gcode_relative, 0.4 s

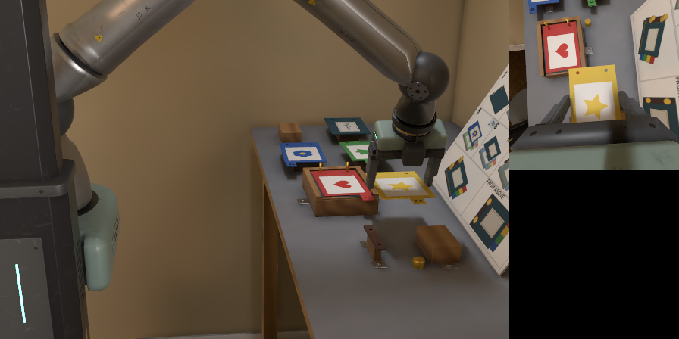R 60 -598 100, 42 -4 -91, -6 -100 1, 91. Base. Camera -1010 -226 535, 93 -10 -35, -11 -99 0

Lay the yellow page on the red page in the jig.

G91 G1 X82.0 Y44.1 Z0.3 A-0.5 B2.4 C1.2 S85.0
